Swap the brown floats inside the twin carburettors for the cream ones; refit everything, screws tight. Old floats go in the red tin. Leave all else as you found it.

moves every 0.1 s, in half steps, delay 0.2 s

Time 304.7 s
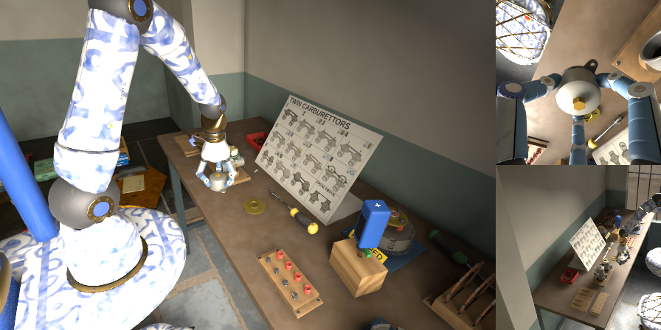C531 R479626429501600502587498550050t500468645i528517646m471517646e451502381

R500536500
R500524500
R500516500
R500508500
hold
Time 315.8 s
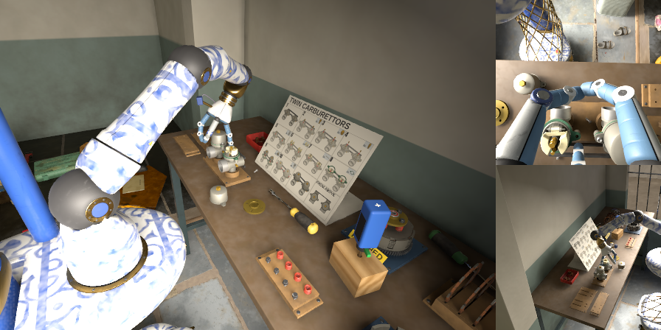C531 R468603462452582470489528595068t500502640i509507642m402557627e469531406

R563484480510444493500
R575500477514434492500
R581510477512430492500
R582512475508428492500
R582512475502426493500
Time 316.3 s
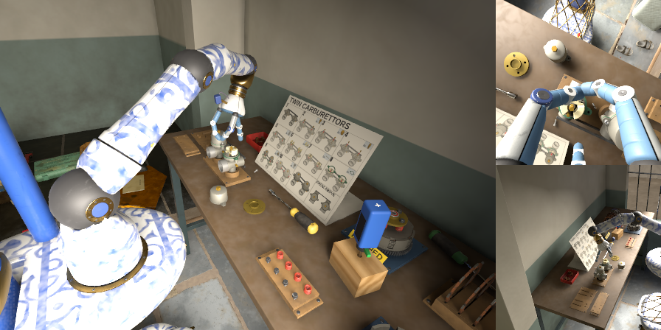C531 R487600456475588460443520580068t500502640i509507642m402557627e471533407

R581512477500428494500
R573522480497436497500
R560532483497446497500
R543548490499462498500
R529562494504474499500
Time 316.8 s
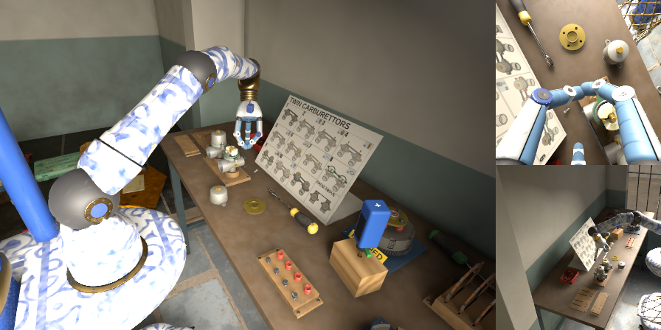C531 R508606450505589454408522533068t500502640i509507642m402557627e473533406

R524568495504482499500
R519564495504484499500
R513552496504486501500
R510536497504492501500
R506518500504496499500
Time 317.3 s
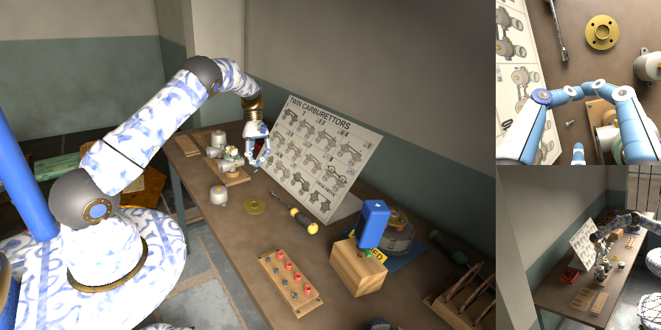C531 R514622449513590458404521516068t500502640i509507642m402557627e476536405

hold
hold
hold
R507508502
R516520504
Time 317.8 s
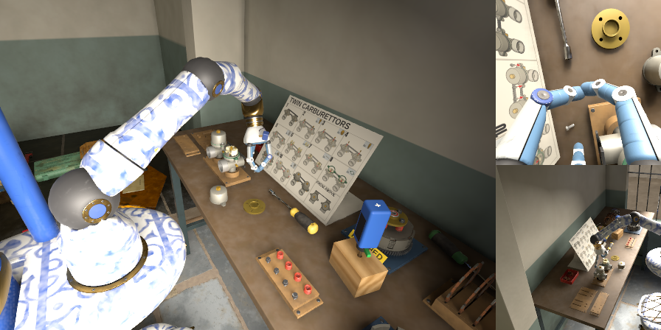C531 R515625449514591460403521515068t500502640i509507642m402557627e476536405

R518524505
R514522504
R509520502
R508516498
R506508492
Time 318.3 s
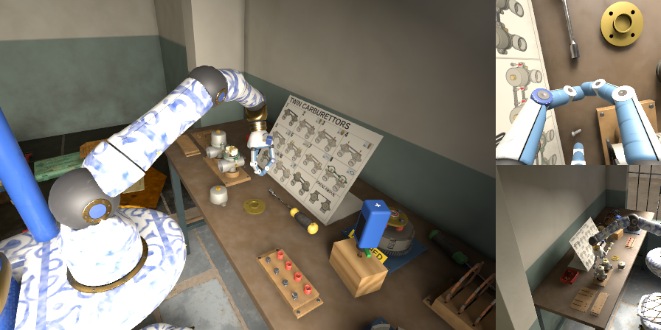C531 R518630450514591460403521515068t500502640i509507642m402557627e478542407

R506502490
R507498490
R507498490
R505500488
R505500488
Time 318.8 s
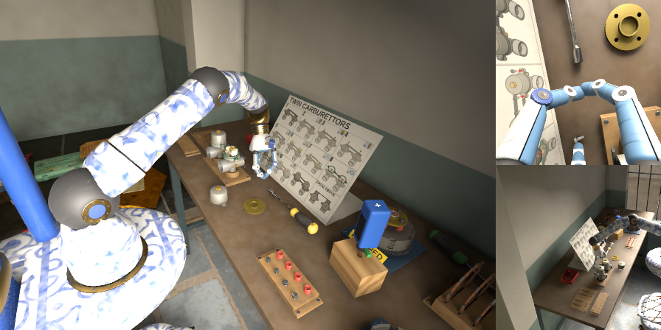C531 R520631448514591460403521515068t500502640i509507642m402557627e479541405

R505498488
R506498490
R502500493
R501500498
hold
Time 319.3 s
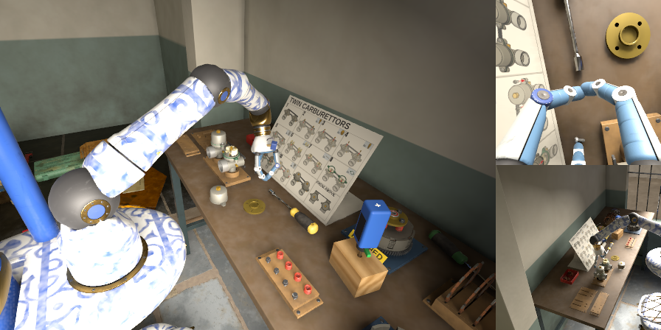C531 R521631445514591460403521515068t500502640i509507642m402557627e480540404

hold
hold
hold
hold
R502500491
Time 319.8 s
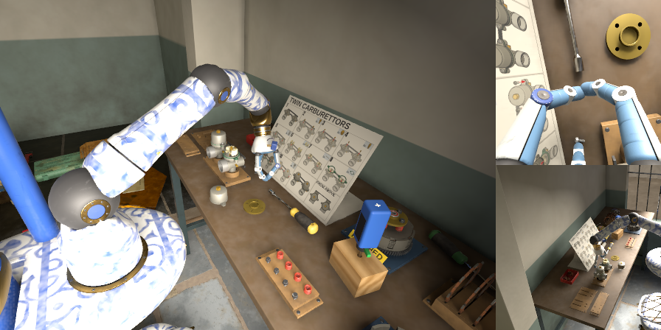C531 R522631445514591460403521515068t500502640i509507642m402557627e480540404

R505500482
R508498477
R509498479
R507500479
R507498479
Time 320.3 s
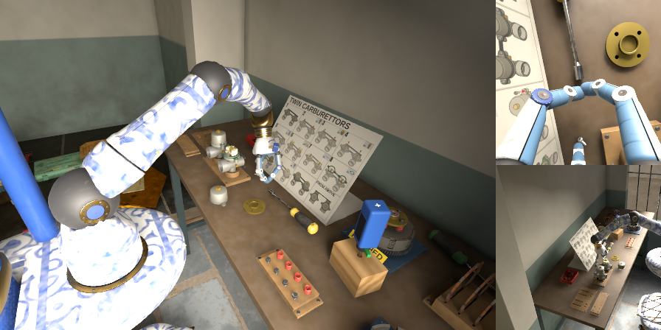C531 R523631441514591460403521515068t500502640i509507642m402557627e481537401

R507498479
R507498481
R505500488
hold
hold
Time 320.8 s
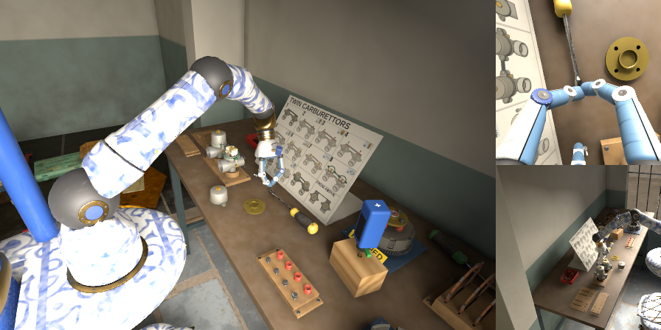C531 R525631436514591460403521515068t500502640i509507642m402557627e482535398

hold
R499486502
R495476505
R484480511
R477492513
R478500510
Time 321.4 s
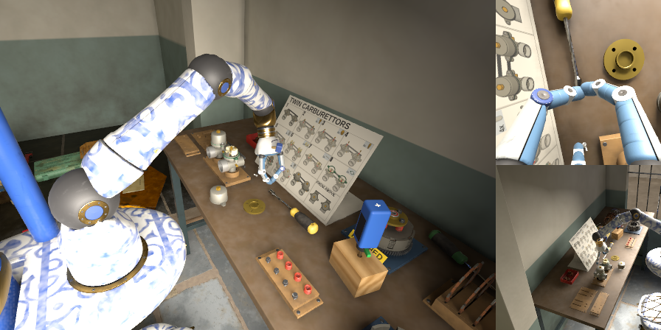C531 R523628437514591460403521515068t500502640i509507642m402557627e481533398

R487506506
R494510502
R496512501
hold
R500502500
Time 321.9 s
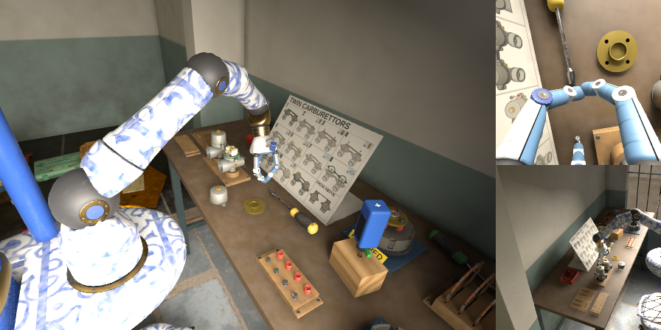C531 R520629439514591460403521515068t500502640i509507642m402557627e480533400

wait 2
R501500498
R504502493
R507502490
R507500490
R507500488
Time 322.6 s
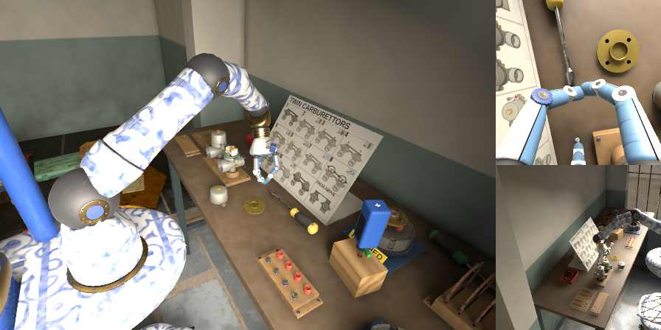C531 R520630438514591460403521515068t500502640i509507642m402557627e480533399

R507500488
R507500490
R507500490m500499501
Rm501499501
R501498498m502498502
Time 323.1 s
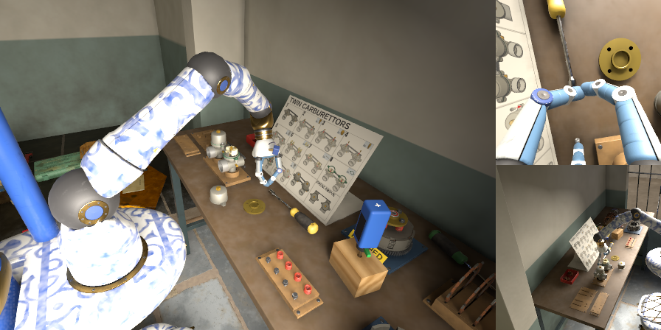C531 R522630435514591460403521515068t500502640i509507642m402557627e481532397

Rm503498502
hold
Rm499501499
Rm497502497
Rm497502497
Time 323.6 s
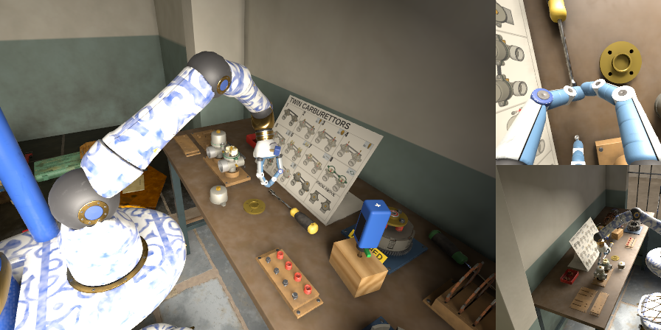C531 R523630435514591460403521515065t500502640i509507642m406554630e481532397

R503500495
R507500488
R508500485
R508498485
R508498485
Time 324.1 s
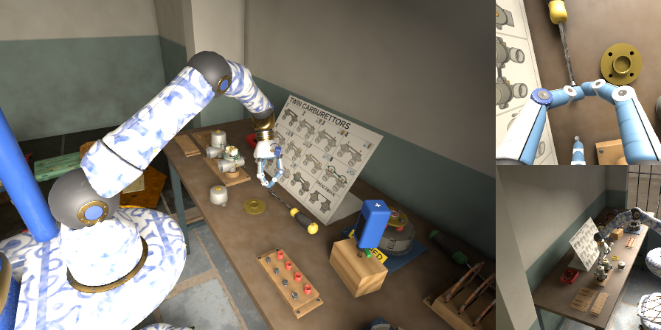C531 R524630433514591460403521515067t500502640i509507642m404555628e481532396

R508500485
R507494490
R505488496
R507488504
R513494511
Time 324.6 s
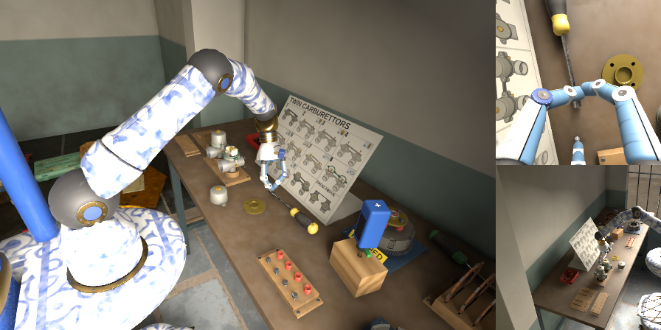C531 R526629430514591460403521515067t500502640i509507642m404555628e482530394

R511498509
hold
hold
R501506502
R501512502
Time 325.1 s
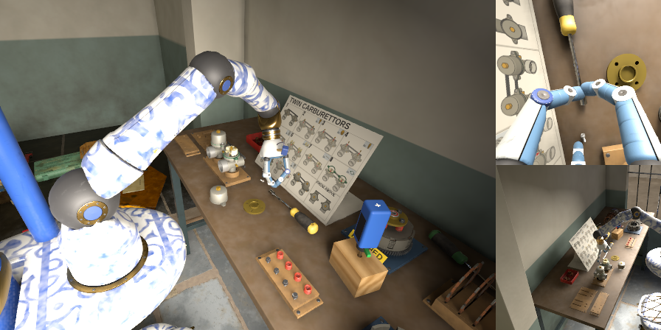C531 R528628431514591460403521515067t500502640i509507642m404555628e483532395

R499514502
R499514502
R494508502
R488502501
R485500498
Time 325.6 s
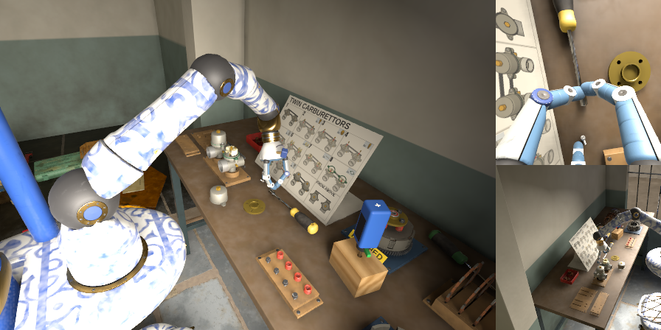C531 R528631432514591460403521515067t500502640i509507642m404555628e483533396

R484500494
R488500493
R489500491
R492500488
R494498485
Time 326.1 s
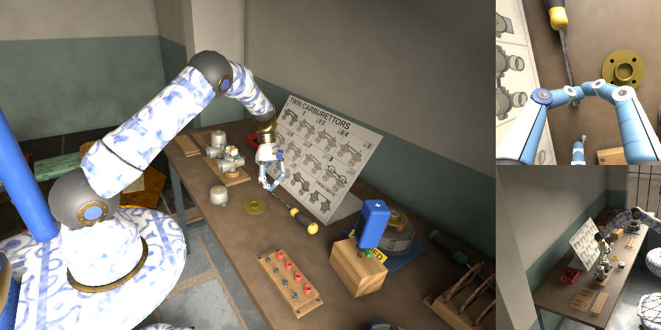C531 R524631431514591460403521515067t500502640i509507642m404555628e482531395

R498498484
R500500485
R504500486
R504500486
hold
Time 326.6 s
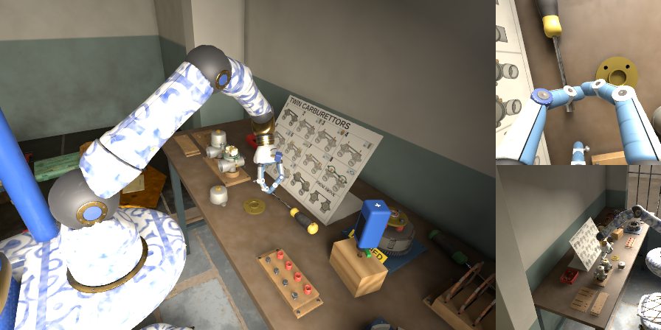C531 R523631427514591460403521515067t500502640i509507642m404555628e481528393

hold
hold
hold
R500496500
R500484500498504499500
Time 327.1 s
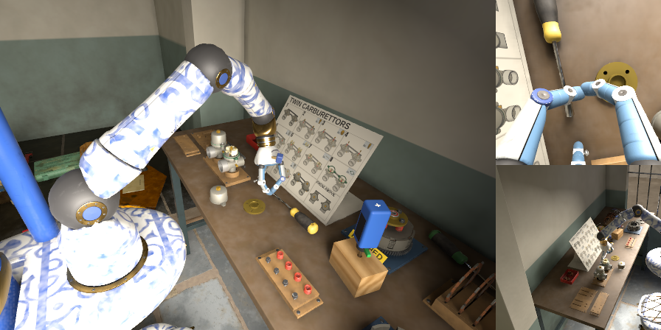C531 R524631426514591460403521515067t500502640i509507642m404555628e481528392

R496474501496510499500
R486476508498520501500
R475484513501532504500
R466488520499544504500
R461490523497552505500
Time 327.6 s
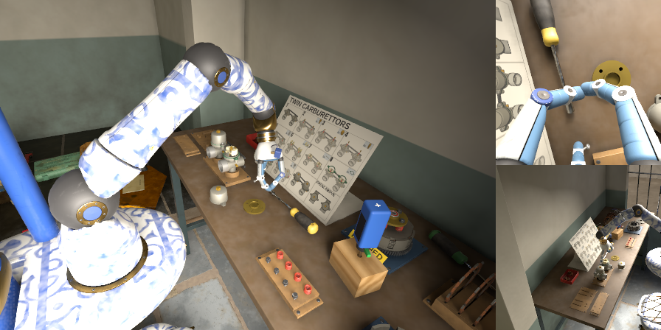C531 R521627427509590458406522525067t500502640i509507642m404555628e481528393

R458490526495556505500
R457490524491556505500
R455492525489554505500
R456490527487552506500
R461490523485548504500
